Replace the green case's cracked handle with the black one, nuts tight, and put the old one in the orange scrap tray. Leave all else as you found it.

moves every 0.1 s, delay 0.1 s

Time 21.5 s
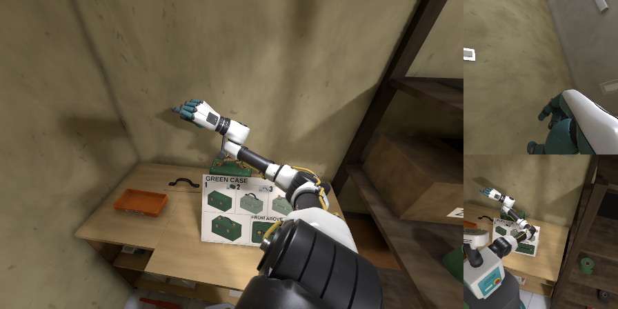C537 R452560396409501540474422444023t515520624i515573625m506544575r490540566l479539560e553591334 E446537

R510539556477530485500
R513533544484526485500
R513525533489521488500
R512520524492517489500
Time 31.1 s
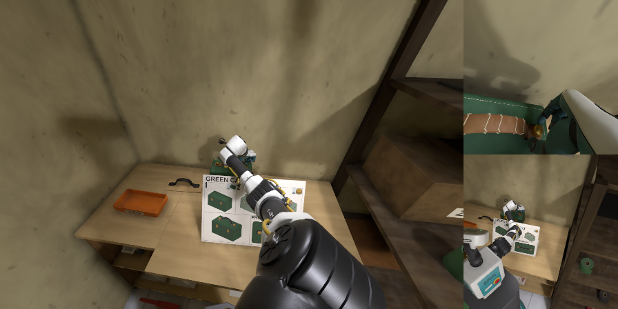C537 R515650434500600501561500580014t516526624i515567625m507543572r490541561l478539558e523600335 E446537

R500498497500522500500m499500502r500500502
R500497497500514500500r500500502
Rr500500502l500500501
R501498496500501499500
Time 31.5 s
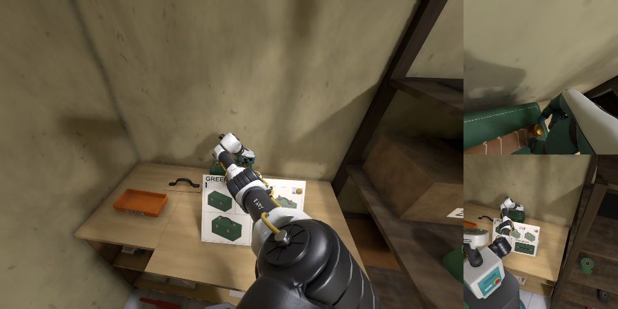C537 R515650434500600500581500559014t515526624i515567625m506543574r490541564l479539559e509591339 E446537

Rr500500502
Rr500499501
R500497497
hold
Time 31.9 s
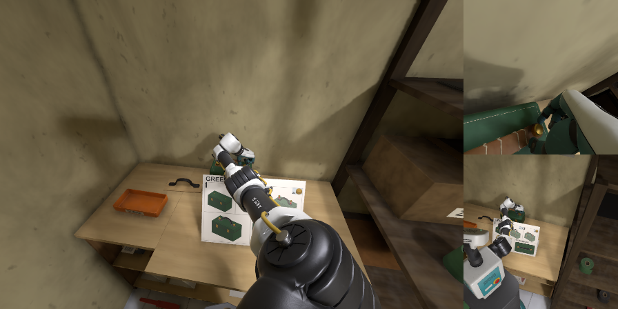C537 R515651434501600500581499558014t515526624i515567625m506543574r490540566l479539560e508591339 E446537

Rt500505500i500493500
Ri501490500
R501498497t500505500i501493500
R501498497500499500500t500505500i500502500
Rt500505500
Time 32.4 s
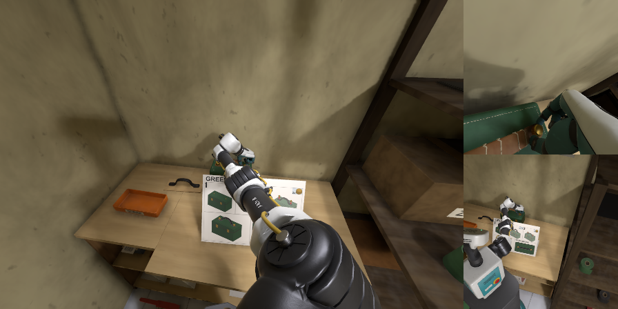C537 R515650434501600500581499558008t515530625i515563626m506543574r490540566l479539560e508591339 E446537

Rt500505500
R501497497500497500500t501504499i501492499m500500499l500500499
R501498498500488500500t501508497i501486497m500500497r500501498l500500497
R502498498500480500500t502512495i503481495r500500497l501500497
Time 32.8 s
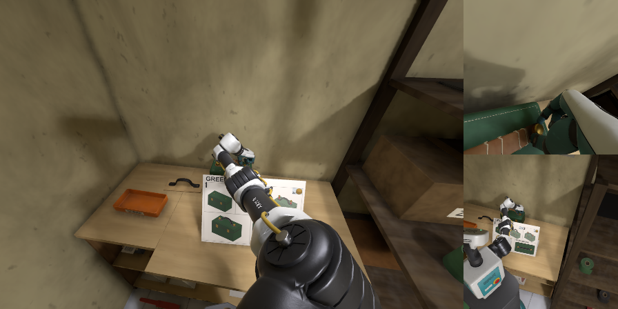C537 R515651434501600500580499560006t515534625i515565626m506543574r490540566l479539560e509591339 E446537

R501497497500475501500t501513495i502484495m500500497r500500497
R501497497500475501500t500515495i502485495m500500497r500500497l501501497
R500497497500468500500m500500497r500500497
R500497497500455500500m500500497r500500497
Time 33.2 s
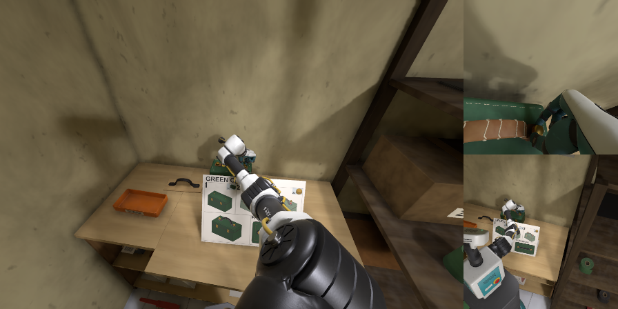C537 R515651434500600500559500581004t516534624i516561626m506544571r490540563l479539556e522600334 E446537

R501497497500447500500m500500497r500500497l500500498
R501497498500449501500
R501497498500454501500t500513496m500500497r500501497l500500498
R501497499500459501500
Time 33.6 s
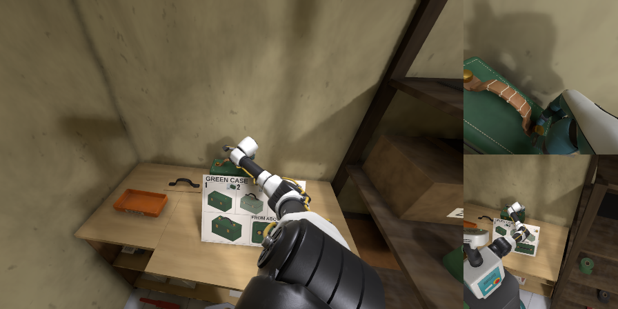C537 R515651434501600500501500600004t516534624i515561626m506544567r490540559l479540554e542598332 E446537

R500497499500463501500t500514495m500500497l500501498
R501497500500466500500m500501498r499501499
R500497500500470500500t500513496m500501498r499501499
R500497500501481501500
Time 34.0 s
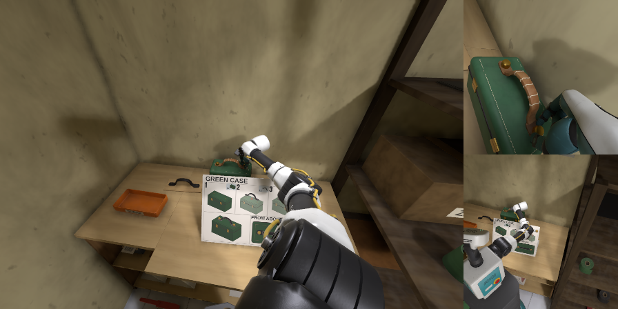C537 R515651433501600500452501588004t516533624i515561625m506544564r490541557l479541552e547592335 E446537

hold
Rt499515495i502488496r500502499l500501500
R500497499500500500500
hold
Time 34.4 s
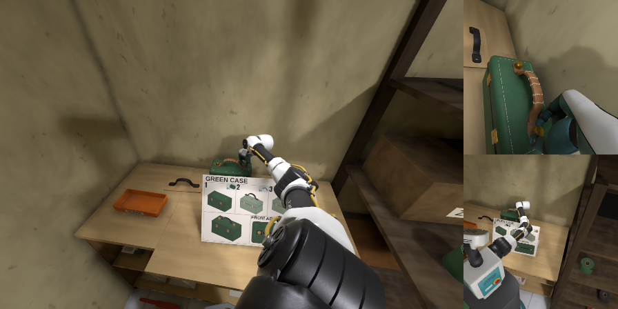C537 R515651434500600500437500578005t516532624i516559625m506545563r490542556l478541551e545590337 E446537

hold
Rt499514495
Rt499507498i501495498
R500497499500503500500t500499500i500501500
R500497499500513500500t500498500i500502500
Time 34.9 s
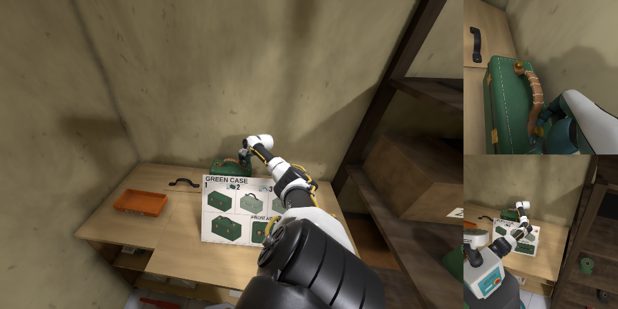C537 R515651434501600500437500578006t516532624i516560625m506545563r490543556l478542551e545590337 E446537

R500497499501524500500t500496500i499504500
R500497499501531500500t500495500i499506500m500499503r500498502l500499502
R500498498501534500500i499506500m500498504r500499503l500499503
R500498498500539500500t500498500m500499507r500498507l501498505
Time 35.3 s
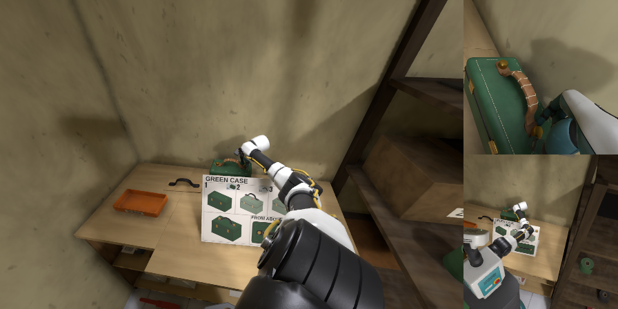C537 R515650434501600500464500593013t516527625i515565625m506544564r490542557l478541552e548592334 E446537

R499499498500542500500i500501500m500500504r500500504l501499503
R499498499501548500500t499500500m500500503r500499503l500500502
R499499499501554500500m500500502r500500502l501499503
R499498498500551500500m500500502
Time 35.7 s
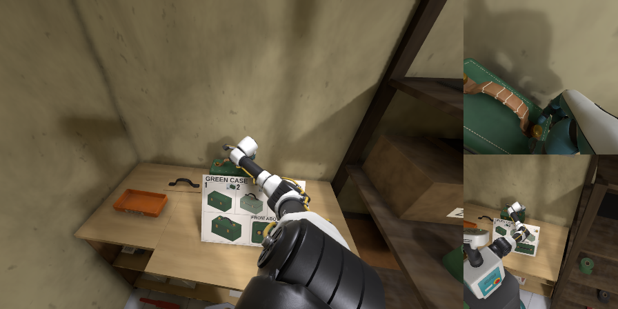C537 R515650434500600500522500598015t515526625i515568625m506543569r490541562l478540556e540599332 E446537

R498498498500540500500m500500502r500500502l501499503
R499498498500531499500m500500502r500500502
R500499498500528499500m500500502l500500501
R500498497500525500500m500500502r500499501
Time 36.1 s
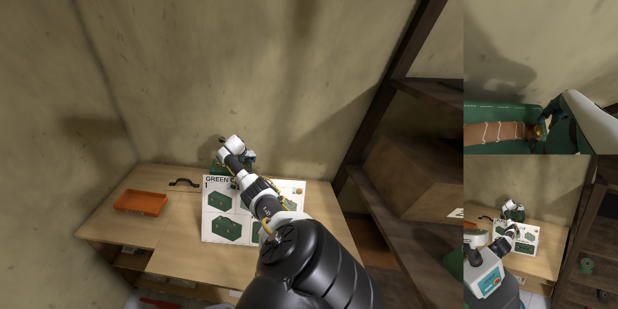C537 R515650434500600501568499573015t515526625i515568625m506543572r490541565l479539559e521599335 E446537

R499498496500515500500r500499501
Rm500501502
hold
hold
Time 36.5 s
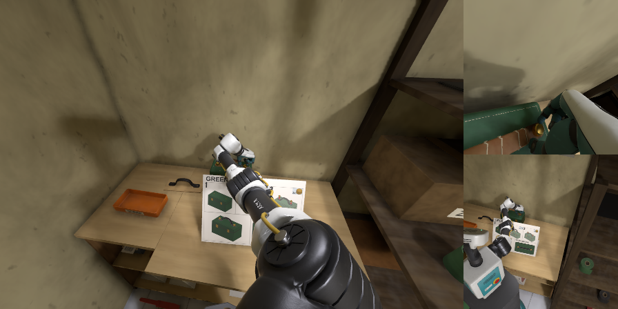C537 R515651434500600501580499560015t515526625i515568625m506543574r490540566l479539559e510592338 E446537

hold
hold
R501496496
hold
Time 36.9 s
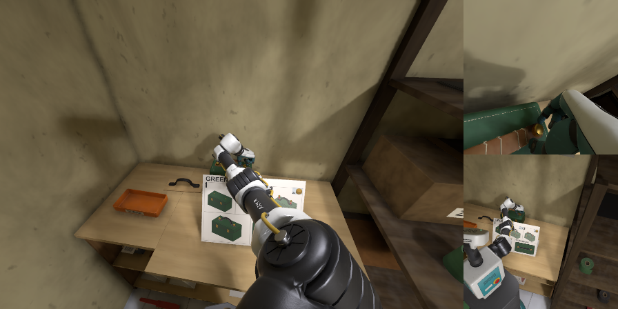C537 R515651434500600500580499560015t515526625i515568625m506544574r490540566l479539559e509592338 E446537

hold
hold
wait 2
R501498498t500506500i500493500
Ri501490500
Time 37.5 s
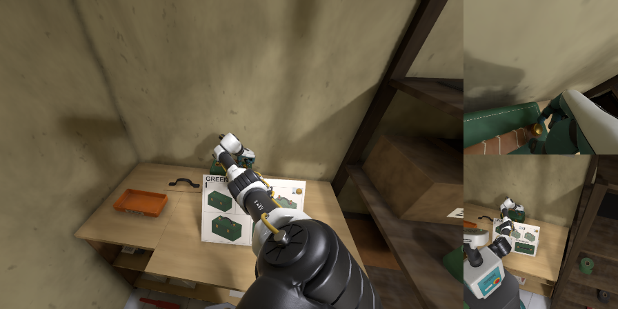C537 R515650434500600500580499560015t515526625i515567625m506544574r490540566l479539559e510593338 E446537

R501498498i500495500
R500498498t500505500i500500499
R500498497500499500500t500501499i500496499
R500498497500497500500t501507498i502491498m500500499r500500499l500500499
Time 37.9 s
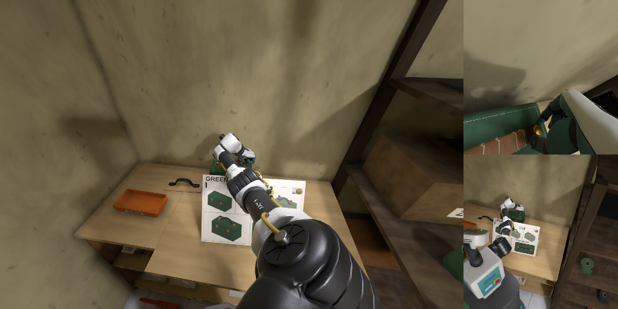C537 R515651434500600500580500560008t515531625i515563625m506544574r490540566l479539559e510592338 E446537

R501498498500489500500t501511496i502485496m500500497r500500497l500500497
R501498498500480500500t502514496i503482495l501500497
R500497497500474500500i502484495m500500497r500500497
R500497497500472500500m500500497r500500497l501501498
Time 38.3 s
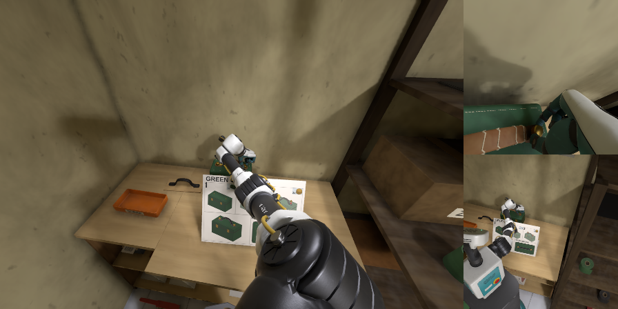C537 R516651434501600500568499573005t515532624i515561626m507544572r490540563l479539557e516597336 E446537

R500497497500464500500t500514496m500500497l501500498
R500497498500453500500m500500497r500500497l500500498
R500497497500448500500m500500497r500500497l500500498
R500497498500450501500
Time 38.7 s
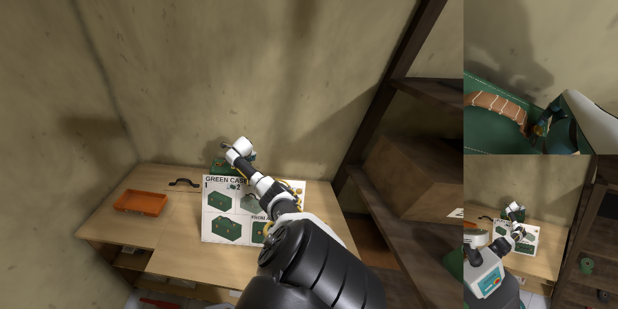C537 R515651434501600500523499597005t516532624i515561626m507544568r490540560l479539554e534601333 E446537

R500497498500455501500t499513496m500500497r500501497l500501498
R500497498500460501500
R500497499500464501500m500500497
R500498499499468500500r499501499l500501499
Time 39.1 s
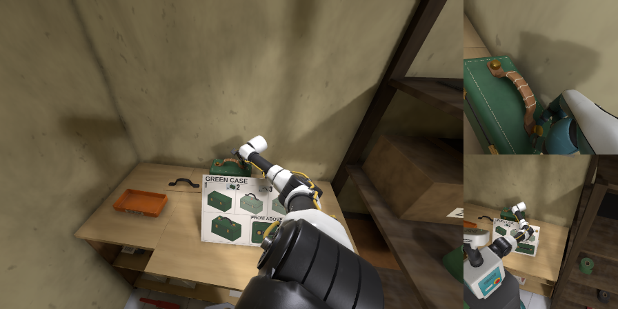C537 R515651433501600500464500593005t516532624i515561626m507544565r490541557l479540552e548594333 E446537

R500497499500473500500
R499497498500484500500m500501499r500501499
Rt499512496i502487495m500501499r500502499l500501499
R500497498500499500500t499513496i502486495
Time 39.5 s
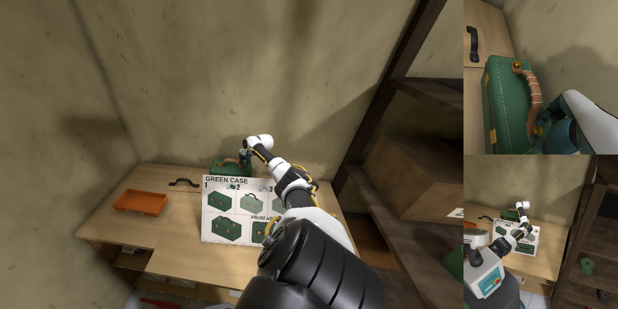C537 R515651434501600500438500579006t516532624i515560626m507545563r490542556l478541551e545590337 E446537

Ri502488496
Rt499509498i501492498
Rt499507498i501494498r500500501l500500501
Rm500499501l501499501
R499498498m500499502
R499498499r500499501l501499501
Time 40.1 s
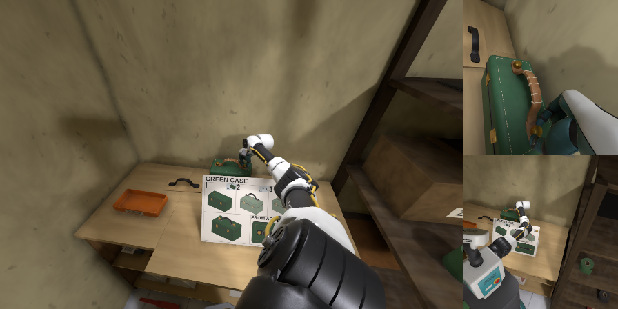C537 R515650434501600500438501579007t515531624i516560626m507545563r490543557l478542552e545590337 E446537

hold
Rt499509497
Rt499511497i501492498
Rt499512497i501491498m500501499r500501499l500501499
Rt499511497
Rt500504499i501497499
R500497498500501500500t500499500i500501500m500499501r500499501l500499501
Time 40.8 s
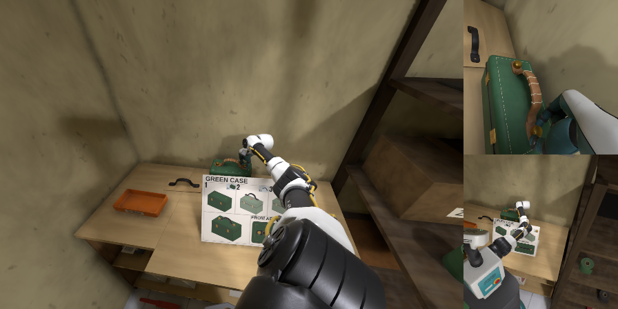C537 R515651434501600500438501579007t515531624i516559626m507545564r490543557l478542551e544590337 E446537

R500497498500510500500t500497500i500503500r500499501l500499501
R500498498500521500500t500495500i500505500
R499498497501529500500
R499498497501533500500t500498500i499504500
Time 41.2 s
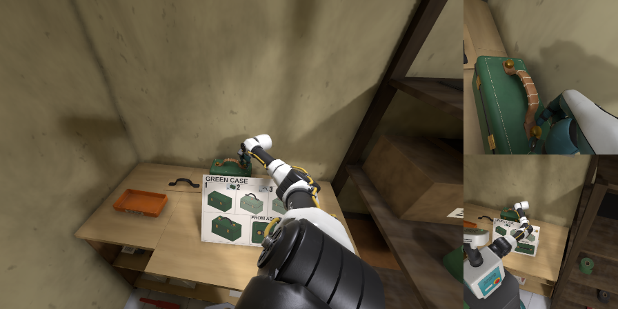C537 R515650434501600499453501588012t515526625i516563626m507544565r490542558l478541552e546591336 E446537

R499498497501537500500t500501500i499503500m500499503r500499504l501499503
R499499498500541500500t500501500m500498504l501499504
R499498499500546500500m499500507l500499503
R499498499500553500500r500500502l500500502
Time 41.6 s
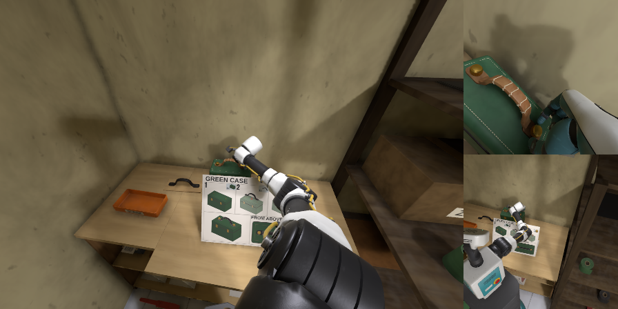C537 R515650434500600500501500600014t515526625i515567626m507542568r490541561l479540555e544597333 E446537

R499498499501552500500r500500502l500500502
R498499498500543500500m500500502
R499499498500533499500m500500502r500500502l500500502
R500499497500528499500r500500502
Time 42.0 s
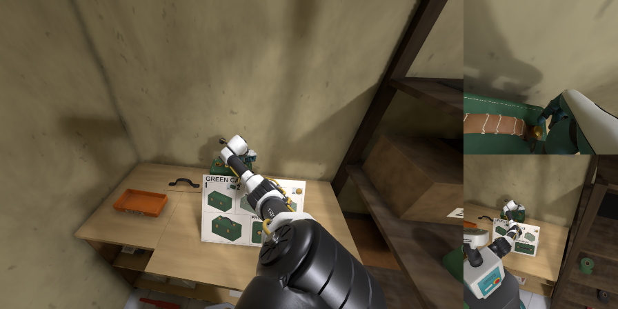C537 R515650434500600500559500581014t515526625i515567626m506543572r490541563l478540557e525600334 E446537

R500498497500525499500
R500498496500517500500r500500502l501500501
Rr500499501
R501498496
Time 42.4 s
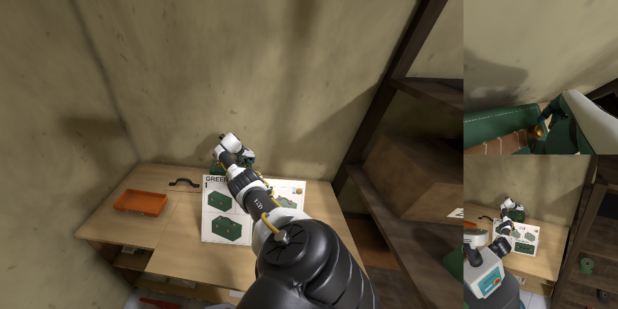C537 R515651434500600500579500561014t515526624i515567626m506543574r490541565l479540559e510592338 E446537

Rl500499501
hold
hold
Rt500505500i501494500
hold
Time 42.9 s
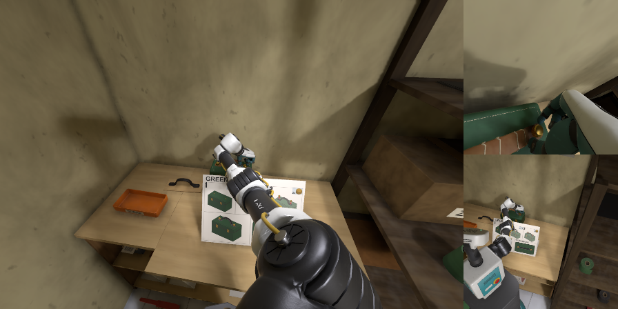C537 R515651434500600500580500560014t515526624i515567626m506543574r490540566l479539560e510592338 E446537

Rt500505500i501493500
Rt500505500i500498500
Rt500505500m500500501
R500498497500498500500t500505500
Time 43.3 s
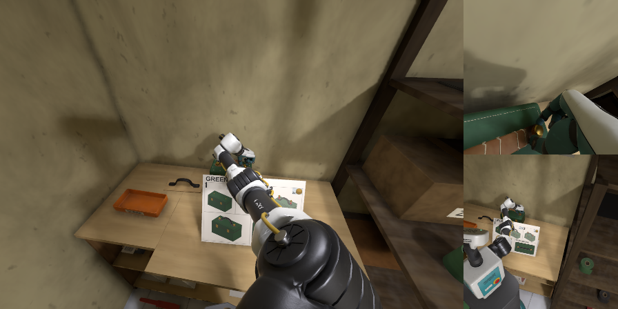C537 R515651434500600500580500561007t515531625i516563626m506543574r490540566l479539560e510592338 E446537

R500498497500489500500t501505498i501491497m500501500l500500499
R501498498500480500500t501509497i502485496m500500497r500500498l501500497
R502498497500474500500t502513495i503481494r500500497
R501497497500472500500m500500497
